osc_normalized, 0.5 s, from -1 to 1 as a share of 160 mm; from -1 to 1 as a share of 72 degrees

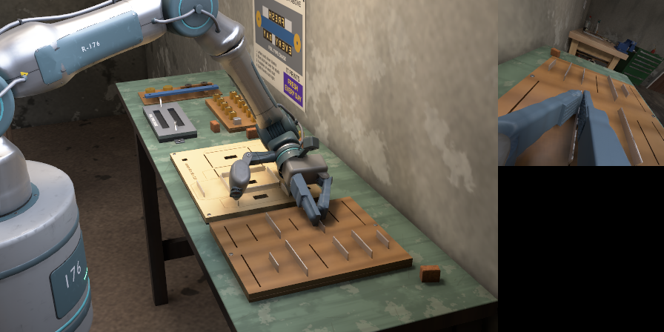R 566 224 19, 37 -86 -34, -91 -41 7, 1. Base. Camera 586 -912 651, -12 90 -42, 99 11 -3

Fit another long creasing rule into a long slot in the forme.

[0.000, 0.004, 0.140, 0.000, 0.000, 0.000, 1.00, 0.000, 0.000, 0.000]
